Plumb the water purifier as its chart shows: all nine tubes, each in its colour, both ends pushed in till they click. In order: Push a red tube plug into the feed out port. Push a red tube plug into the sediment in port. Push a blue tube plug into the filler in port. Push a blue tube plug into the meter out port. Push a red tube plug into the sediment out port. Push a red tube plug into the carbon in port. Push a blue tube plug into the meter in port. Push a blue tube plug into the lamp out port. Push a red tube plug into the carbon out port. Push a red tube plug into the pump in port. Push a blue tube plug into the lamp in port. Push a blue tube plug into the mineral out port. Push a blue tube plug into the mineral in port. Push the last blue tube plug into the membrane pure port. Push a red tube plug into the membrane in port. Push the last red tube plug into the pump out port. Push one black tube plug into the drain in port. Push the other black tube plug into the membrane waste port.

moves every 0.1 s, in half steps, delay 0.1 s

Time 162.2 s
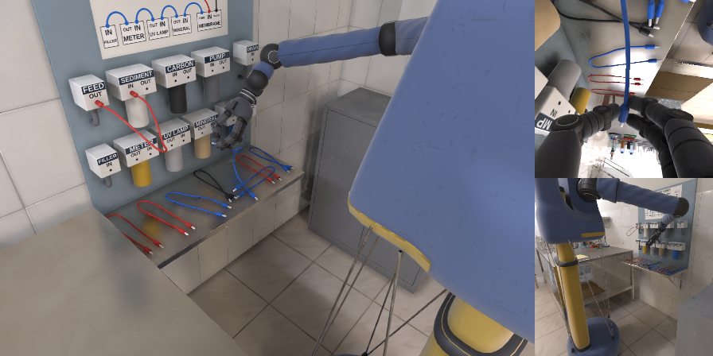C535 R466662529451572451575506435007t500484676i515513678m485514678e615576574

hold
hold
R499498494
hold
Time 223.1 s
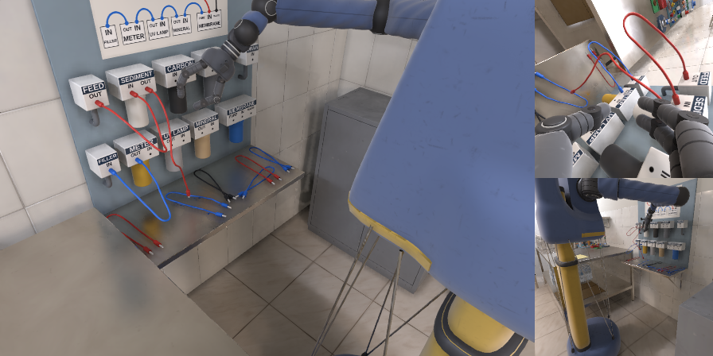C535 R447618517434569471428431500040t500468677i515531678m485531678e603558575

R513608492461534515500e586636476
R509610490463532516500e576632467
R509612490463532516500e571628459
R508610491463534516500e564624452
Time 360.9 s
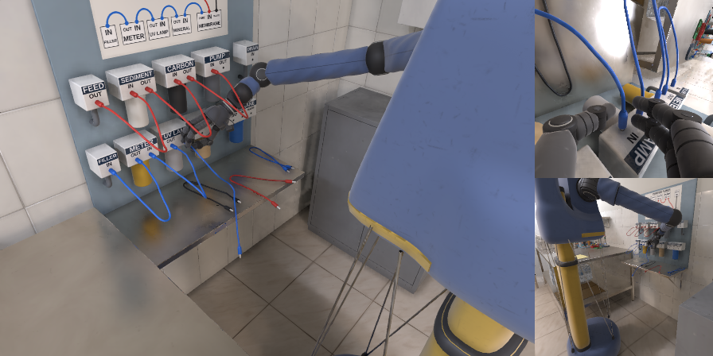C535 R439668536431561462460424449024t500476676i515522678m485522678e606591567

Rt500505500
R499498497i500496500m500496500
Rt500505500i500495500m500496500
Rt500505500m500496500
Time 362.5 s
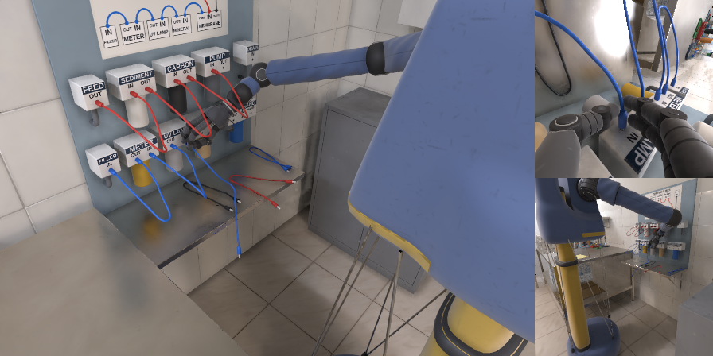C535 R439668536430561462460424449005t500483676i515507678m485516677e606591567

hold
hold
Rt500512495i500490495m500491497
Rt500514494i500489495m500490497
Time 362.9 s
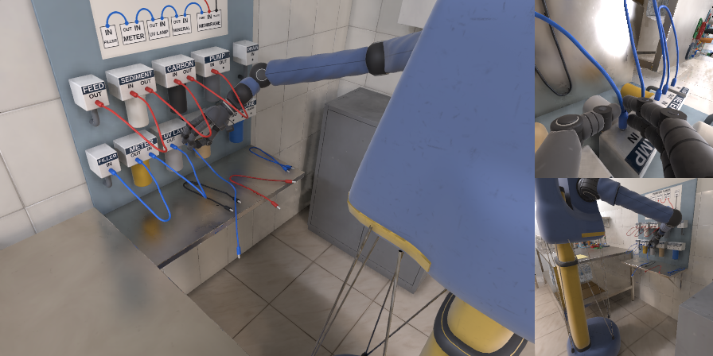C535 R439668536430561462460424449004t500484676i515506678m485515677e606591567

Ri500488495
hold
R499496497498500499500t500512495i500490496m500492497
R500494500491498492500t500509497i500493497m500494498
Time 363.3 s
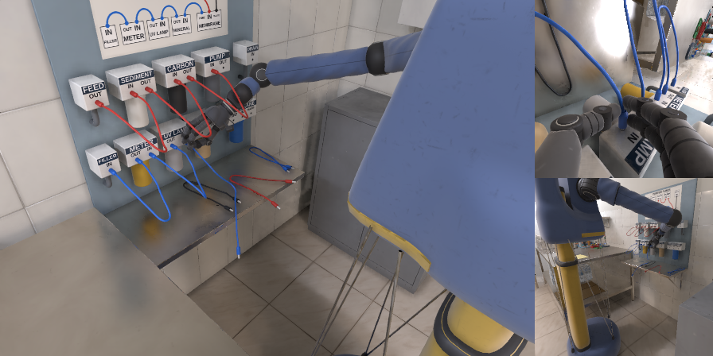C535 R439668536430561462460424449004t500484676i515506678m485515677e606591567

R499490502487496484500t500507497i500494497m500496498
R495490504490496486500t500507498i500494498m500496499
R491492506t500508497i500493497m500494498
R487496508498500499500t500510496i500492497m500493498
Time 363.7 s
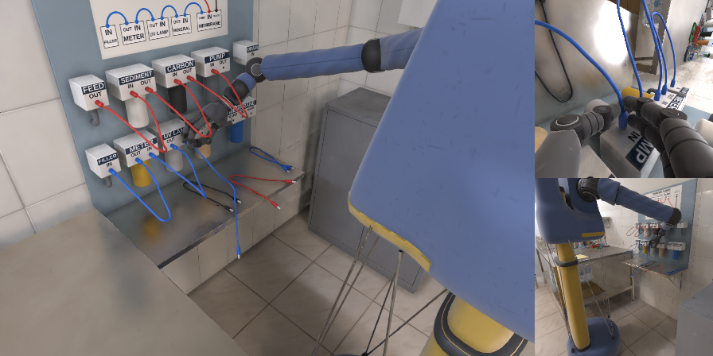C535 R439667536436564457455423454005t500484676i515507678m485516677e601589567

R486496510t500512495i500490496m500492497
R489496509t500513494i500490495m500491496
Rt500515494i500489495m500489496
hold
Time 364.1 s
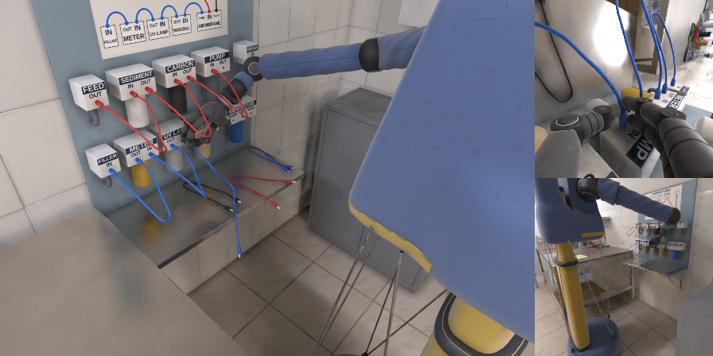C535 R438667537437564456455423455004t500484676i515505678m485516677e599588566

hold
hold
R500494500
R503494495i500489495
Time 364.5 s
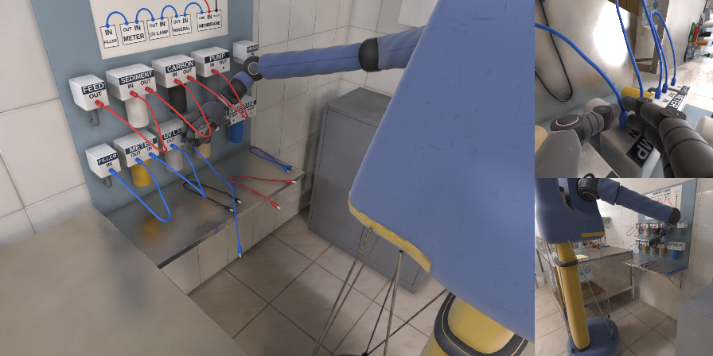C535 R437667537437564456455423455004t500484676i515506678m485515677e599588566

R503496495t500509496i500496497m500494498
Rt500499498i500509499m500502499
Rt500491500i500517500m500508500
Rt500490501i500517501m500509501
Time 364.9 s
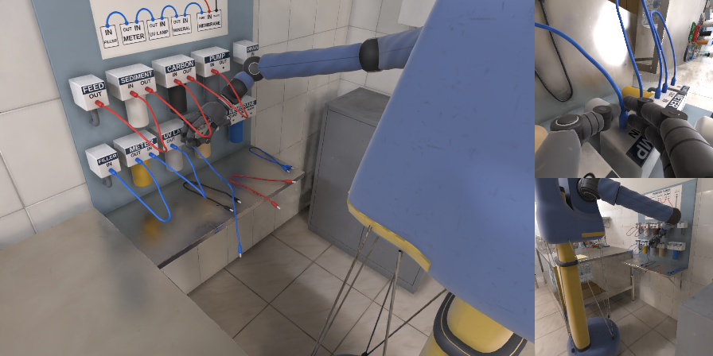C535 R438667537436564456455423455006t500483676i515509678m485516677e600588566

Rt500491501i500512501
Rt500497500i500505500m500503500
Ri500501500
Rt500501500
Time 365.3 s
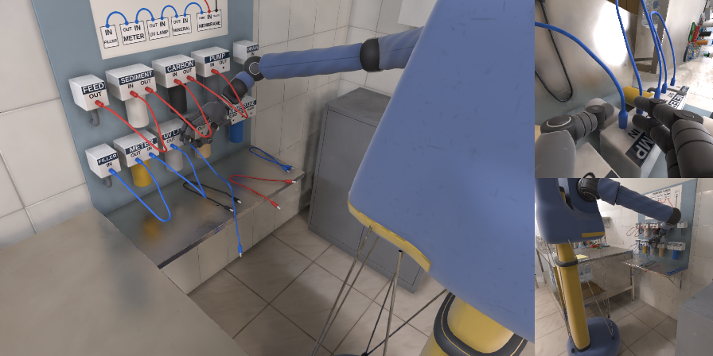C535 R438667537436563456455423454028t500474676i515524678m485524678e600588566

hold
Rm500500501
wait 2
R511490498t500499500
R528484497498502499500t500498500i500502500m500502500
R555484494487508498500e558506510
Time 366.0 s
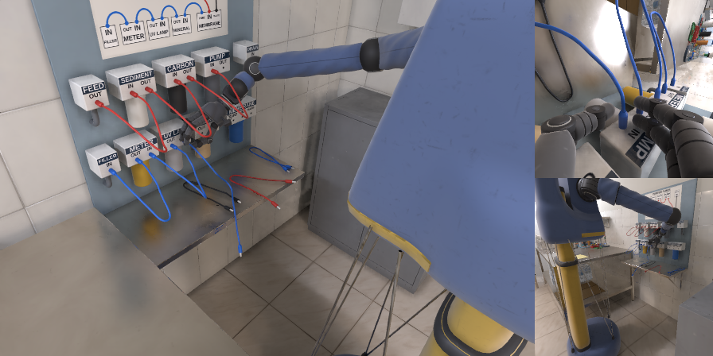C535 R439666537436564456455423454028t500474676i515525678m485524678e603588567

R578490488475514498500t500497500i500503500m500503500
R601502479460524495500
R612512470448532494500t500497500i500503500m500503500e640562486
R619526462440538493500e648544484
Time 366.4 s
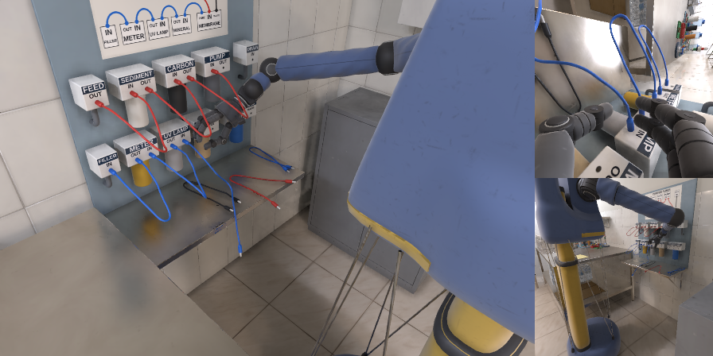C535 R454665535433558454449419473033t500471676i515527678m485527678e619593568

R623534457433542491500t500498500i500502500m500502500e650516488
R623538453429542491500e640498489
R618540450430542493500t500498500i500502500m500502500e625494486
R600548449435542492500e602510477
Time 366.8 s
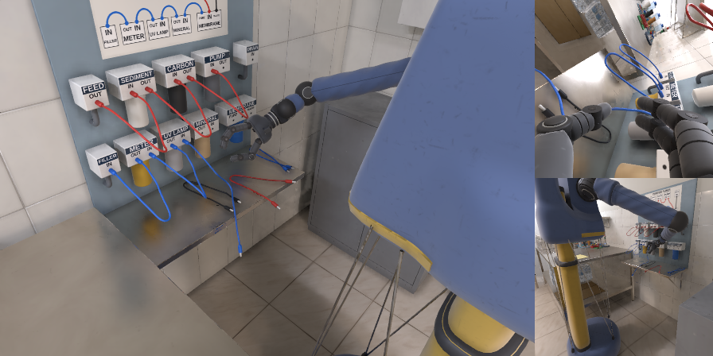C535 R479671527423542453442423526038t500469677i515530678m485529679e649597566

R580558446439540490500e583540462
R556570439442538490500e562568448
R538586434443538488500e541584439
R523602426442538485500e526594433
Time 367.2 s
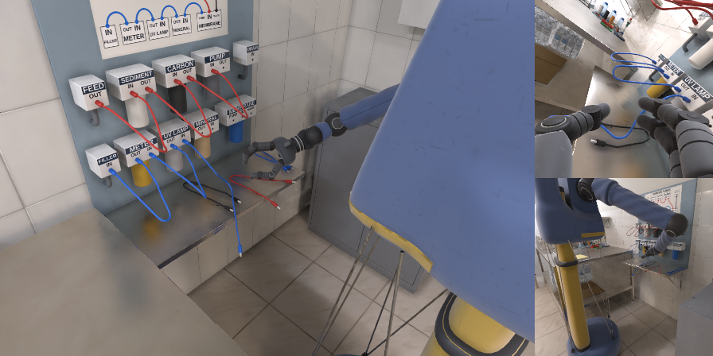C535 R496682517413529461452449571041t500468677i515531678m485531679e667603559

R515610424444540484500e514602425
R513612420442540482500e510602420
R513614420442540482500e508600414
R508614423445540482500e502598407
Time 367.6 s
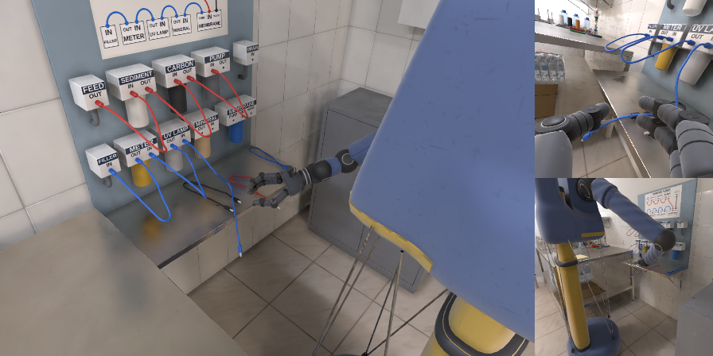C535 R500707500407527476474495596041t500468677i515531678m485531679e671628540

R503614427445540482500e496594406
R499612434448536484500e489586408
R496602449457532485500e485572418
R494582462466524489500
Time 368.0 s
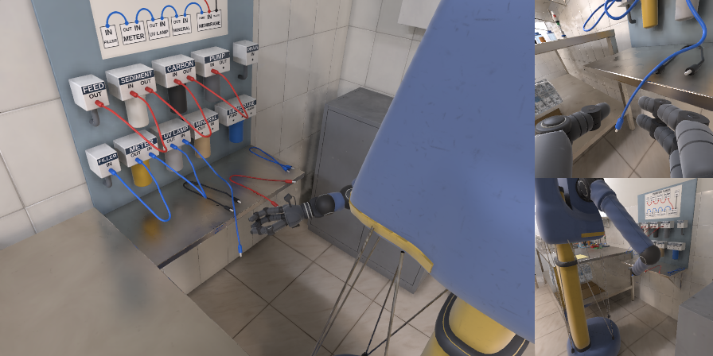C535 R501730487406532489501534594041t500468677i515531678m485531679e669645522

R494556477478516493500
R497532486489508495500
R497510493495504497500
R499502497
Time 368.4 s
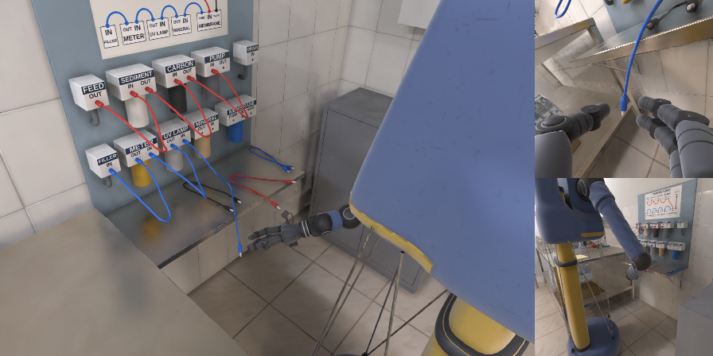C535 R500741482407535493511547587041t500468677i515531678m485531679e667651515

hold
hold
R495500497t500502499i500498499m500497499
R486504495t500505499i500495499m500495499
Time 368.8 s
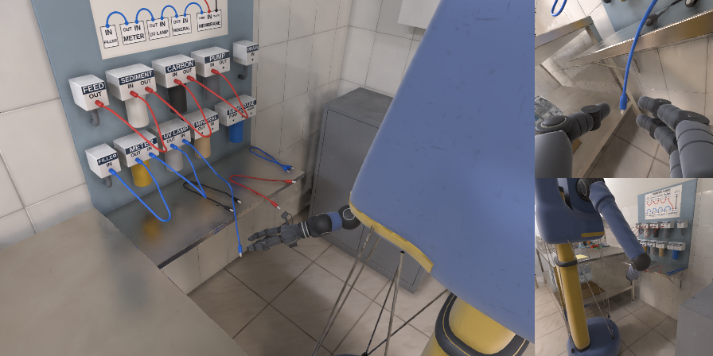C535 R500741482407536494512547587041t500468677i515531678m485531679e667651515

R473506497501500498500t500501500i500499500m500499500
R462508496t500503500i500497500m500497500
R460510495t500501501i500498500m500497500e461510500
R466510496t500504500i500495500m500495500e466508501
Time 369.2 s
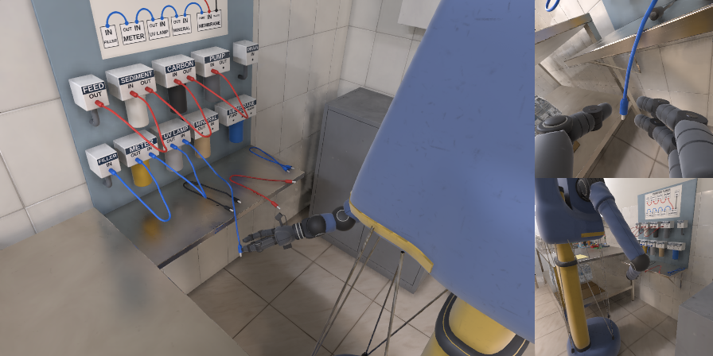C535 R494743482407536494512547587034t500471676i515528678m485528678e663653514

R475506498t500504500m500495500e476506500
R487504498t500505500i500496500m500495500e487504498
R494500498t500504500i500495500m500495500e496500499
Rt500504500m500495500
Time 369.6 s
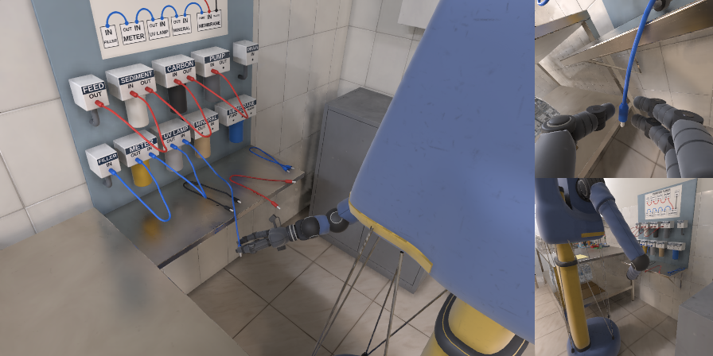C535 R489745482407536494512547587023t500476676i515522678m485521678e657654513

Rt500504500i500496500m500495500
Rt500504500i500495500m500495500
Rt500504500m500495500
Rt500504500i500495500m500495500
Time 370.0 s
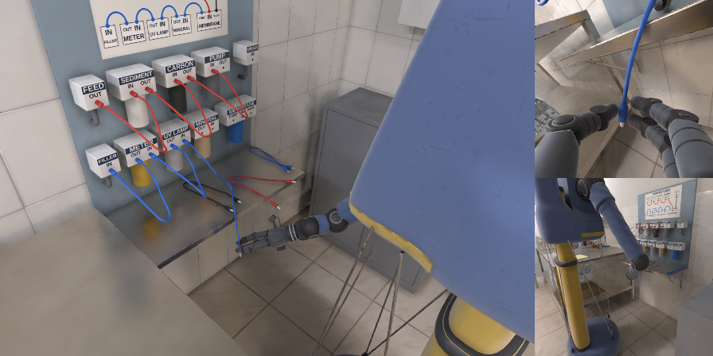C535 R489745482407536494512547587014t500480676i515518678m485516678e657654513

Rt500499500i500495500m500499500
Ri500495500
Ri500495500
Ri500495500
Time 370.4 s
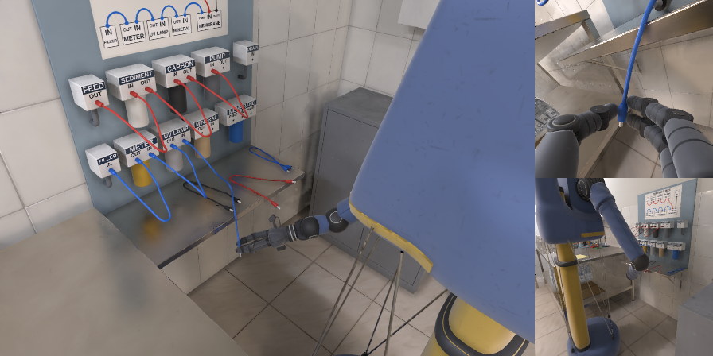C535 R489745482407536494512547587012t500480677i515513678m485515678e657654513

Rt500504499i500499499m500496499
Rt500508497i500497498m500494498
Rt500506498i500499498m500496498
Rt500506498i500496498m500495498
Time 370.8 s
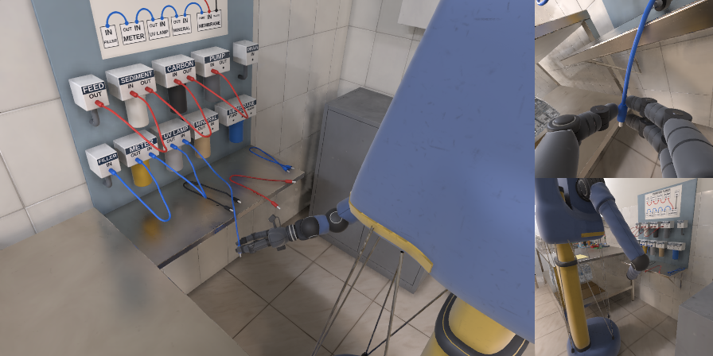C535 R489745482407536494512547587009t500481676i515512678m485513678e657654513

Rt500507498i500495498
R501496498501498498500t500508497i500494498m500493498
R503486499507494500500t500510496i500492497m500492497
R509472501513488502500
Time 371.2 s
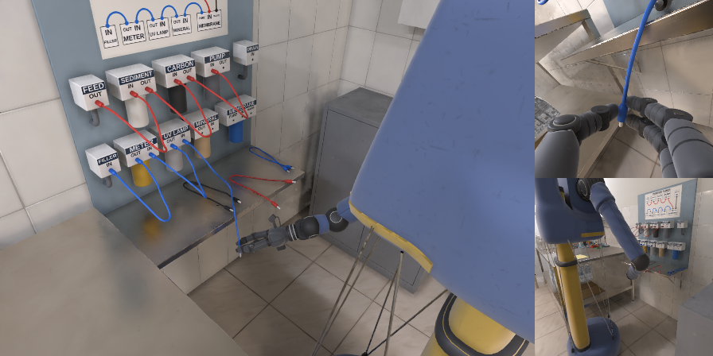C535 R489745482407537493512546588008t500482676i515512678m485513678e657654514

R518448505527478503500
R528424509540468505500t500511496i500492497m500491497
R534398511552456509500e525414602
R536386515559450509500t500512495i500491496m500490496e522394614
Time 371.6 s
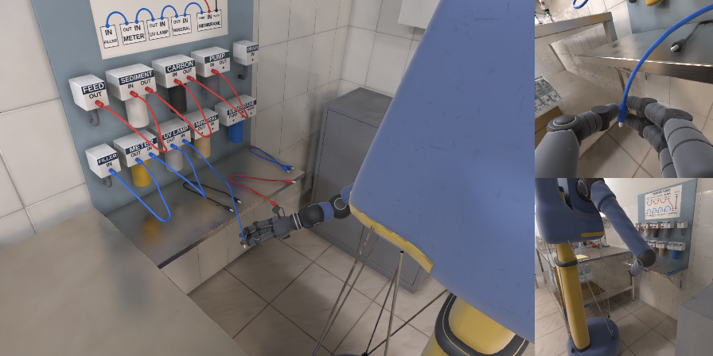C535 R494733483408536485495526597008t500482676i515512678m485513678e661647523

R528382526563446511500t500514495i500489496m500489496e513384613
R517386536563446511500t500514494m500489495
R500392553564446509500e505406578
R488396571564444509500e507434551
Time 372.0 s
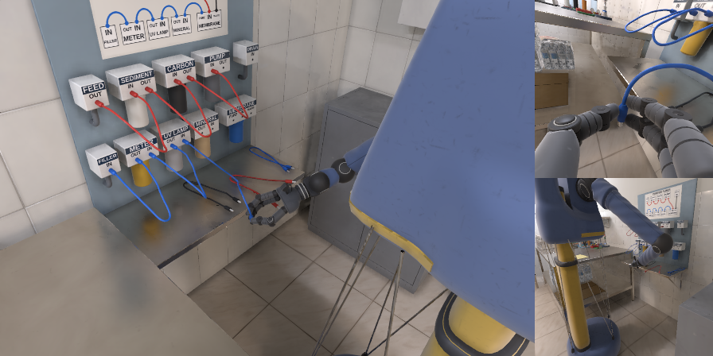C535 R499707491415542468456475586007t500482676i515512678m485512678e664621548

R477400584564444509500e499456533
R473402590564444509500e485468526
R468406590564446509500e467478524
R466406590564446509500e452486521
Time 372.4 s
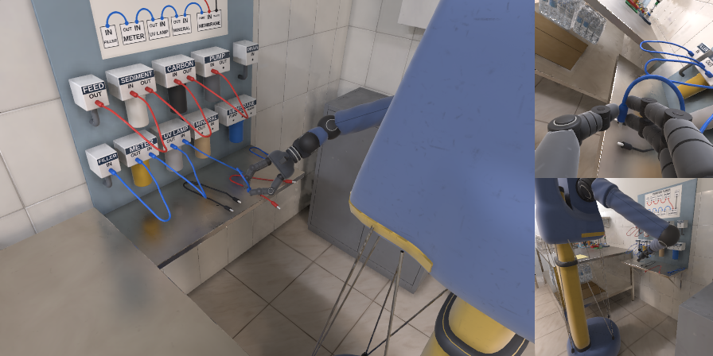C535 R495690507424551459435443550007t500482676i515512678m485512678e664615553

R456414586560448507500e431500516
R446422587558450508500e410508512
R430438583556454506500e389490522
R417452577552458506500
